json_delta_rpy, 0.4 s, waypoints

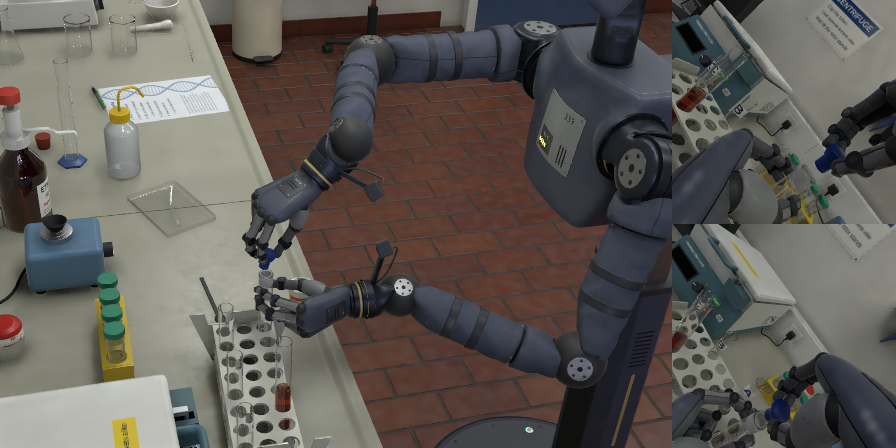R 658 98 1131, 26 -6 -97, 90 39 22, 18, tips 15 29 124, 23 62 125, 6 63 125, -10 43 56, -22 42 51. L 662 99 1056, 77 -64 -1, -64 -77 2, 17, tips 15 -29 124, 23 -60 126, 7 -62 125, -10 -43 56, -22 -41 51. Camera 931 1337 2054, -24 -79 -56, -96 26 5

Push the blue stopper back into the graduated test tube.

{"right": {"position": {"x": -0.2, "y": -1.4, "z": -13.9}, "grip": 0.03, "thumb": {"thumb_x": 2.0, "thumb_y": 25.1, "thumb_z": -9.0}, "index": {"index_x": -1.9, "index_y": -12.7, "index_z": -4.4}, "middle": {"middle_x": -0.5, "middle_y": -12.7, "middle_z": -5.2}, "ring": {"ring_x": -0.1, "ring_y": 0.3, "ring_z": -0.4}, "little": {"little_x": 0.4, "little_y": 0.0, "little_z": 0.0}}, "left": {"position": {"x": 0.4, "y": -0.2, "z": -0.9}, "rotation": {"roll": 0.0, "pitch": 0.1, "yaw": 0.0}, "grip": 0.02, "thumb": {"thumb_x": 0.8, "thumb_y": -15.8, "thumb_z": -4.2}, "index": {"index_x": -1.1, "index_y": 8.9, "index_z": -2.7}, "middle": {"middle_x": -0.8, "middle_y": 6.4, "middle_z": -1.9}, "ring": {"ring_x": -0.1, "ring_y": -0.3, "ring_z": -0.1}, "little": {"little_x": 0.6, "little_y": 0.5, "little_z": 0.4}}}
